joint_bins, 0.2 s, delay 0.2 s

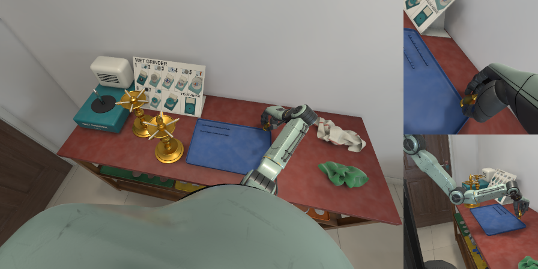R joints 11 32 74 30 -81 -50, 740 -16 96, 2 2 -100, 76 65 3, 22, tips 19 34 148, 31 75 150, 8 77 150, -13 50 69. Torso joints 657. Base. Head 28 57. Camera 93 32 844, 48 26 -84, 47 -88 0

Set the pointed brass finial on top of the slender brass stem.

116 126 147 129 113 133 16 128 128 128 128 128 128 128 128 128 128 128 128 128 128 128 128 128 128
